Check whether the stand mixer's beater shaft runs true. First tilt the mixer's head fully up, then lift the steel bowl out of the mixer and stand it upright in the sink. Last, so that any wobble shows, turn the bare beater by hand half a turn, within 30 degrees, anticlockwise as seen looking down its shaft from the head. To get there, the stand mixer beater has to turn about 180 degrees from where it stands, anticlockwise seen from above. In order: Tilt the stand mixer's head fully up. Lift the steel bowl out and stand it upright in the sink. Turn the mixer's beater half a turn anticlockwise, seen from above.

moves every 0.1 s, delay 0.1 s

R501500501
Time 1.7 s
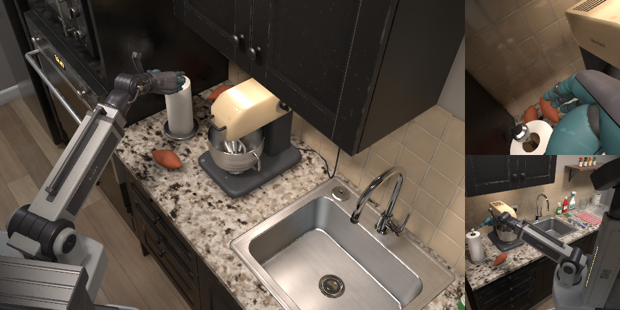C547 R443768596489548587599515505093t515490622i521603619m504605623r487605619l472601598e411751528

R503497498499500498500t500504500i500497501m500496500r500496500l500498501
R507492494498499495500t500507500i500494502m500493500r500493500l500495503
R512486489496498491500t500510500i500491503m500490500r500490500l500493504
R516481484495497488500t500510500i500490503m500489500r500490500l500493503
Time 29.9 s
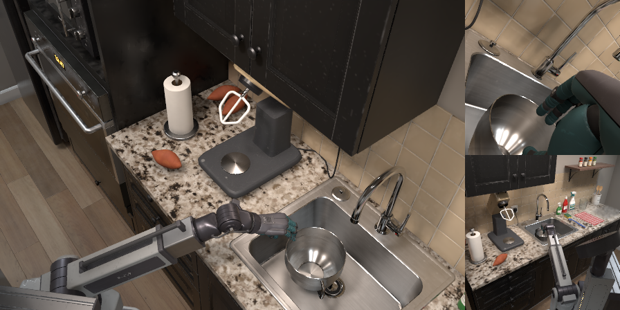C547 R540837481539592507590460516039t515521622i521577623m504574623r487574619l472577607e473811465

R474486548502495495500
R472487547502495495500
R470486545502495495500
R469486545502495496500
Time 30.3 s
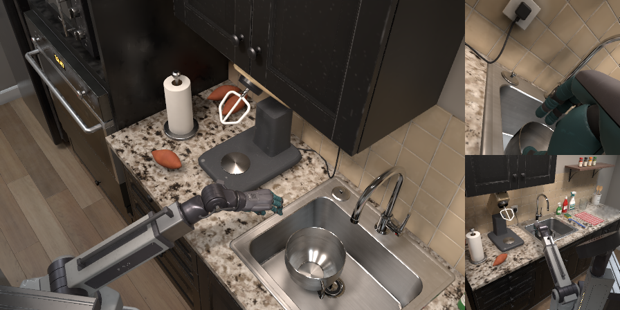C547 R529829503545588512586453522038t515521622i521574623m504574623r487574619l472577607e460808481

R467487543502495496500
R465487542502494495500
R464487540502494495500
R463487538502495495500
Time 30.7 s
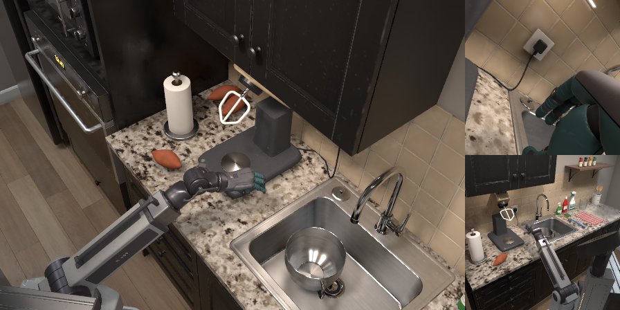C547 R517824519550585517581448526038t515521622i521574623m504574623r487574619l472577607e451807489

R462487537502495495500
R461485537502494495500
R461484536502494495500
R461484536502494495500
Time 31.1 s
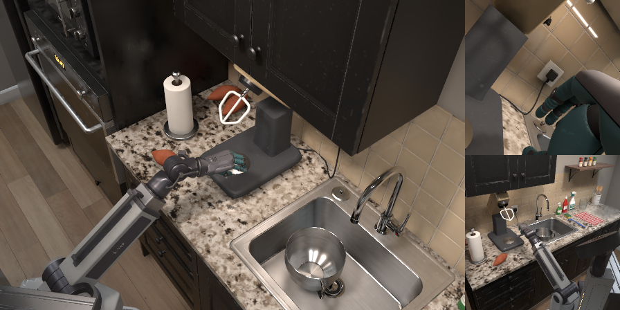C547 R501818534555581522575441530038t515521622i521574623m504574623r487574619l472577607e437806498

R463481534502499494500
R467478532502505492500
R471475528503510491500
R474475524503513491500
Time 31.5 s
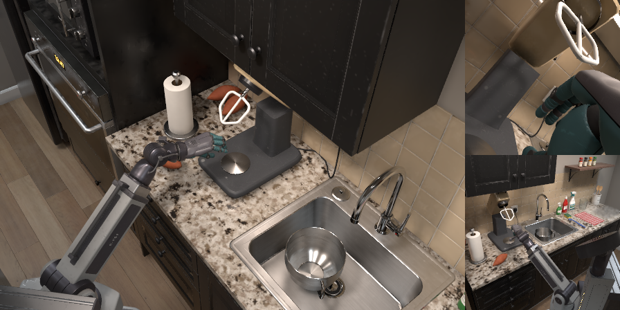C547 R486810548562575525569434530038t515521622i521574623m504574623r487574619l472577607e423803508

R477476520503513491500
R479479517503512492500
R482482513502509494500
R486486511501507495500
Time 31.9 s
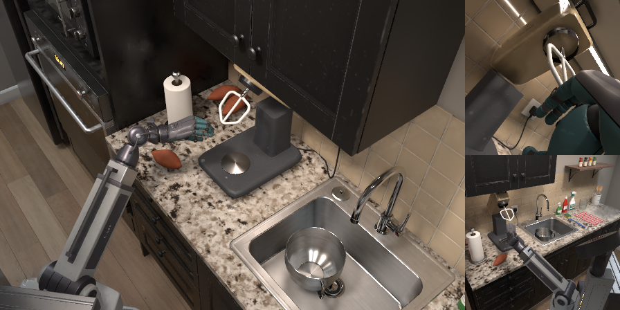C547 R475798557575564515563424513038t515521622i521574623m504574623r487574619l472577607e410799524

R491491508501505497500
hold
hold
hold
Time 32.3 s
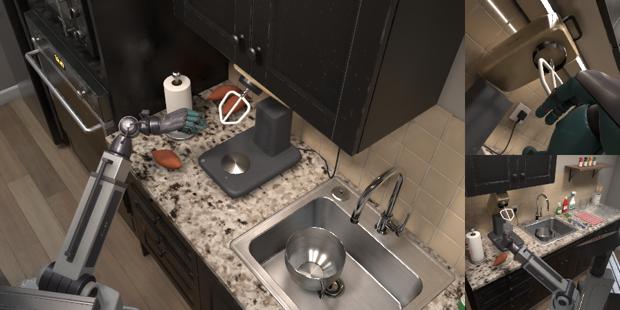C547 R471795560578562511561421509038t515521622i521574623m504574623r487574619l472577607e407799528

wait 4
R501501501
hold
R501500501
hold
Rt501500500i500501500
Rt518503501i501509500m500506501r500502500
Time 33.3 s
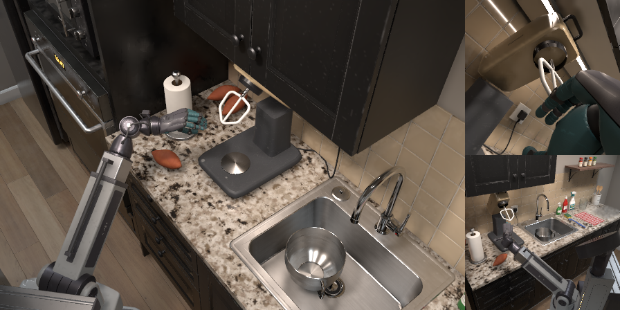C547 R472795560578562511561421509038t515521622i521574623m504574623r487574619l472577607e408799528

Rt541526494i503536493m500519502r500512501l498504499
Rt550548478i505555479m500550493r498531497l495515496
Rt534563462i505549474m501563479r496555482l491531486
Rt499563456i503528480m501551474r496552475l490537477
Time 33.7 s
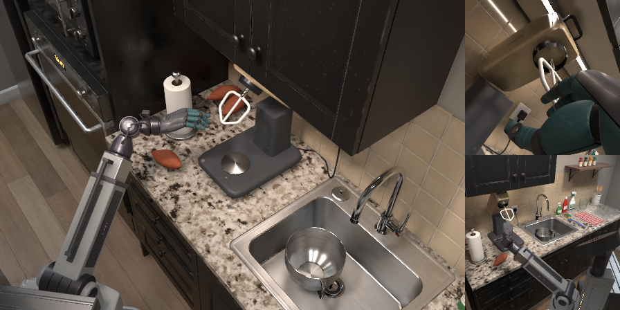C547 R472795560578562511561421509045t555542617i523608617m504597625r487588620l470582606e408799528

Rt488539471
Rm500509491
Rt495501502i501497503m500493506r500501499l500502497
Rt495491511i502490509m500453525r501474518l500495505
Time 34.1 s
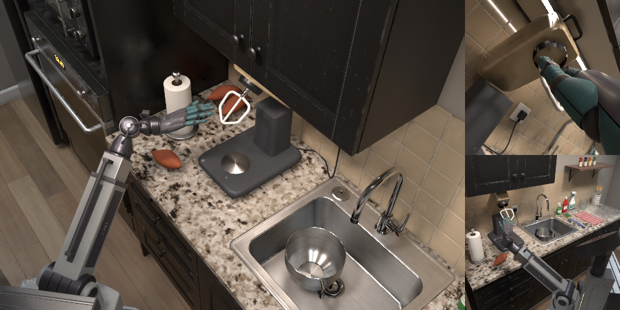C547 R472795560578562511561421509024t558602575i526636597m504647599r483639596l461618584e408799528

Rt489484516i503485512m500403508r505423519l506458520
Rt479480515i502482513m501396469r507400488l515425505
Rt479487508m502432457r507419458l519422476
Rt487491504i500492505r504459452l508451466
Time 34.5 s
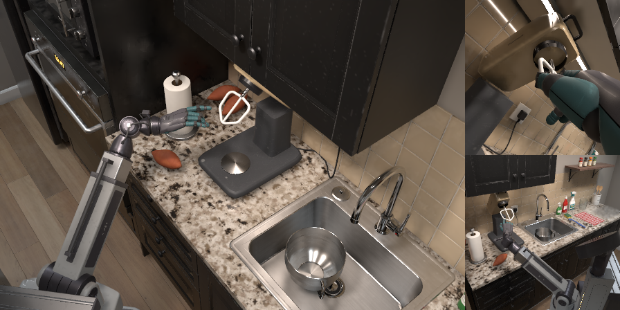C547 R472795560578562511561421509000t546588591i529621609m504554613r487567616l473579603e408799528

Rt494497501i499494503m500495484l509482472
Rt499497501m500497491r501497490
R502501501i500497501l501500495
R507502502m500499498l501500497
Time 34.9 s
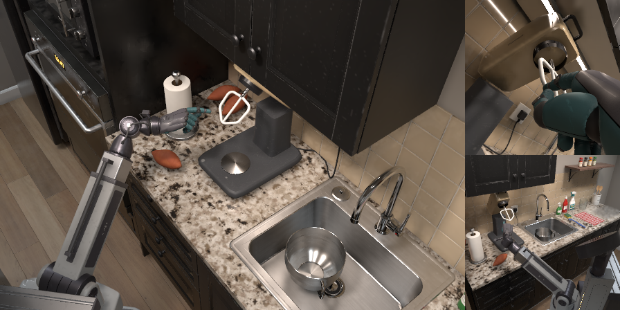C547 R472795560578562511561421509000t532580594i529611615m505529575r492526569l481528567e408799528

R512503503m500500499
R517504504
R520504504500499500500l501500499
R520499501500498500500
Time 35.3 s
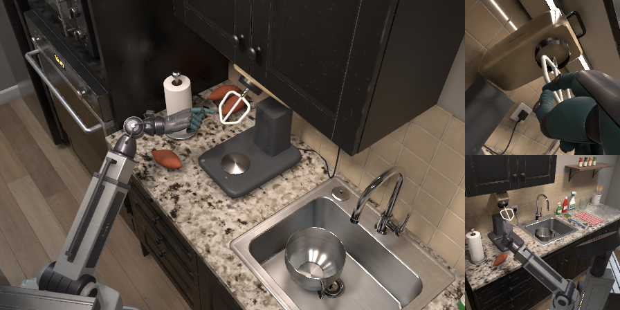C547 R476796560578562511561421509000t533578595i529610616m505529574r492526569l481529565e411799529

R515492497500496500500
R507486491500494500500
R501483487500491500500
R502483483500490500500
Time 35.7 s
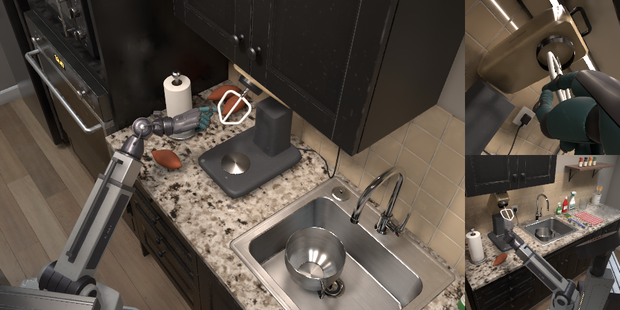C547 R482793558577562517560421513000t533578595i529609616m505529574r492526569l481529564e417796523

R505485481500489500500
R509488481500489500500i499501500
R513492481500490500500
R517497482500490499500
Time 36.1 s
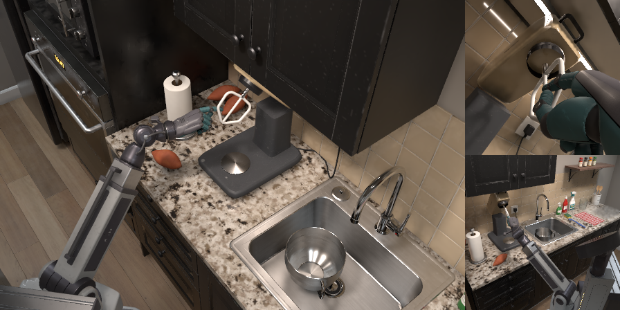C547 R484787551573562528558422523000t533578595i529610616m505529574r492526569l481529564e422792509

R519501484500490499500
R518504488500490500500
R517506492500491500500
R515508496500492500500
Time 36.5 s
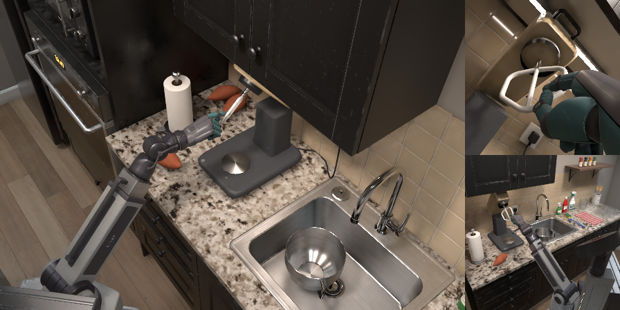C547 R492787544569562538554421530000t533578595i528611616m505529574r492526569l481529564e430793499

R513508498500493500500
R510507500500495500500
R507505501500496500500
R503503502
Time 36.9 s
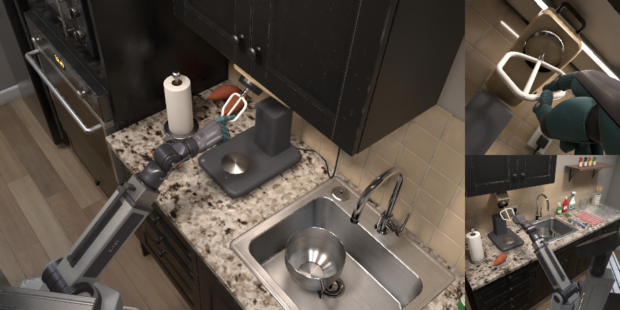C547 R496790543566561544551421534000t533578595i528611616m505529574r492526569l481529564e435795496

hold
hold
hold
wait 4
R491495500
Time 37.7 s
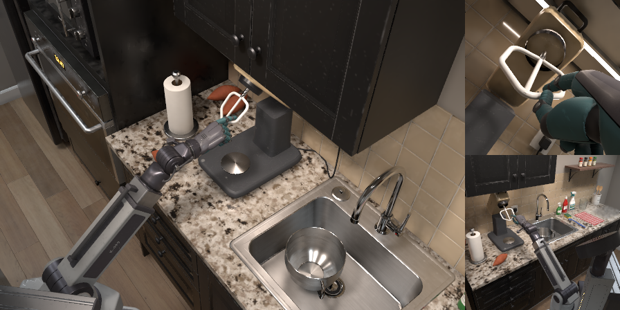C547 R497791543565561545550421535000t533578595i528611616m505529574r492526569l481529564e436796495

R482490497
R475487487499500501500i501500500
R476490476498501502500
R488500467497502505500
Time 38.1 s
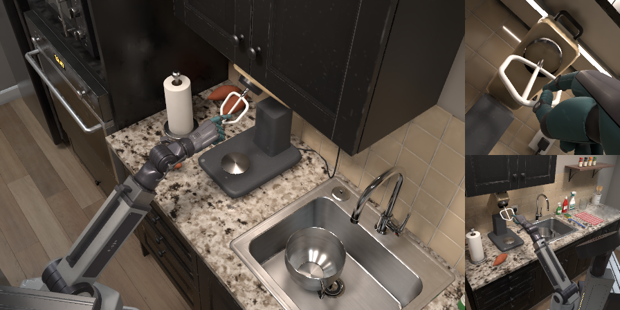C547 R491787541565562545551421536000t533578595i529611616m505529574r492526569l481529564e431793493

R504512464495504508500
R514518464494505509500
R516519467494505509500
R514517471494504509500
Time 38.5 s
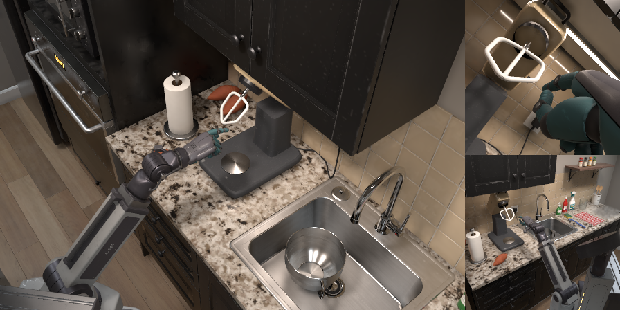C547 R490790526560570538559429537000t533578595i529611616m505529574r492526569l481529564e429791483

R512515476495504508500
R510512481496503506500
R508509486497502504500
R505505493498501502500
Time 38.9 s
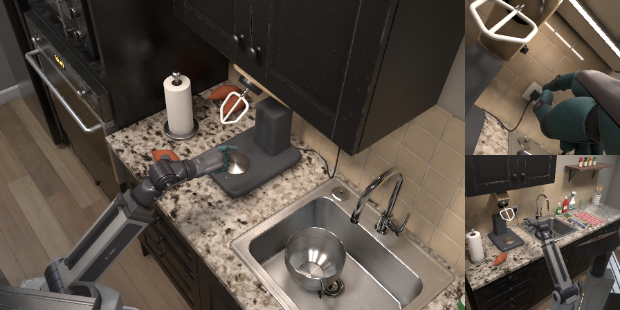C547 R495797514554578531569438538000t533578595i529611616m505529574r492526569l481529564e434791477

hold
R500500501
hold
hold
hold
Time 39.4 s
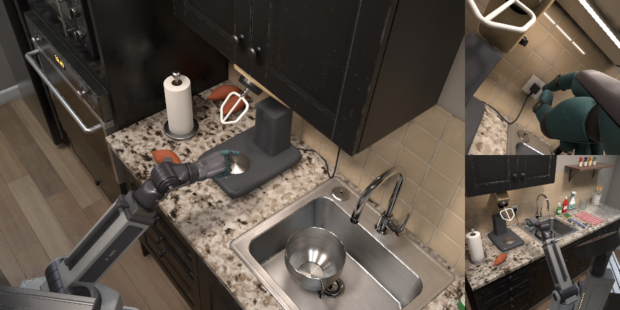C547 R496798512553580529570440539000t533578595i529611616m505529574r492526569l481529564e435791476

Rt500498502i499499500m500500501
Rt499483515i497498501m500504514r499500506l501500501
Rt493454528i495496503m500524538r498509529l499503515
Rt488433526i494494503m499551546r495542551l495522536
Rt485432513i495495502m499563533r496568544l491556537
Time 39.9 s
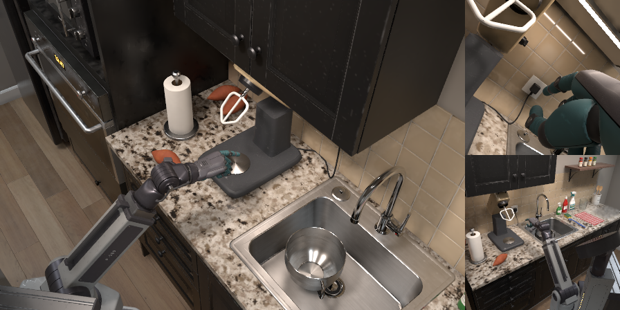C547 R496798512553580529570440539008t530551616i525608617m505540601r491529588l481529573e435791476

Rt488451501m499549513r498567521l492567518
Rm499526501r500542501l496551499
Rm500515499r500519496l500520495
Rt499497499m500508499l500508496
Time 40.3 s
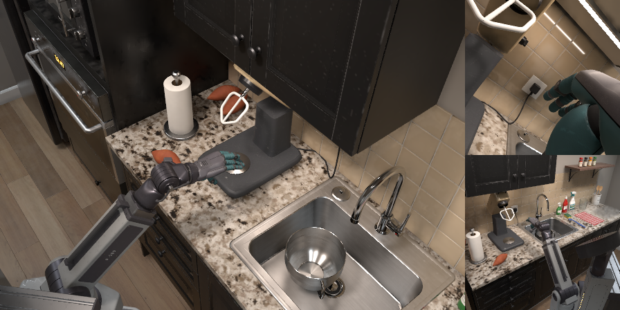C547 R496798512553580529570440539093t516491623i521604619m504600623r488603621l472598600e435791476

hold
hold
hold
hold
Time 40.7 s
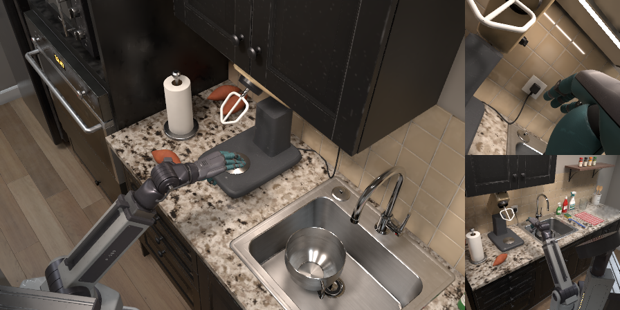C547 R496798512553580529570440539093t515490622i521604619m504605623r487606620l472601598e435791476

hold
hold
hold
hold
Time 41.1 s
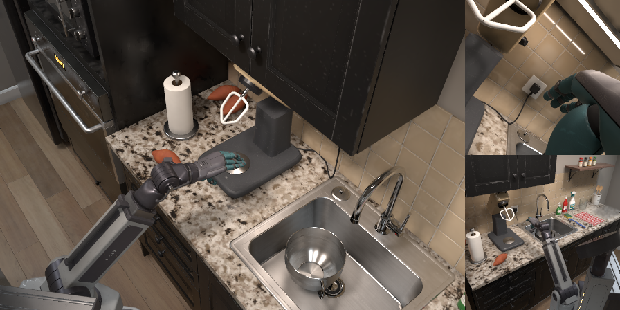C547 R496798512553580529570440539093t515490622i521604619m504605623r487606620l472602598e435791476

hold
hold
hold
hold
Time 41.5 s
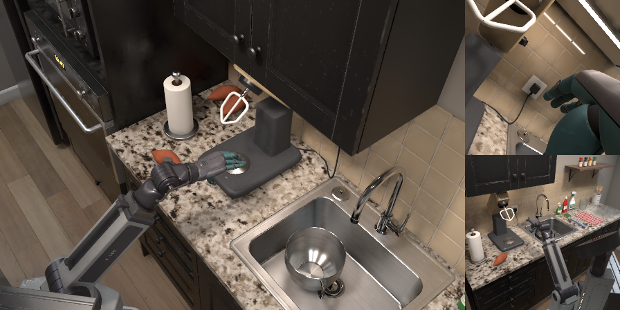C547 R496798512553580529570440539093t515490622i521604619m504605623r487606620l472602598e435791476

done
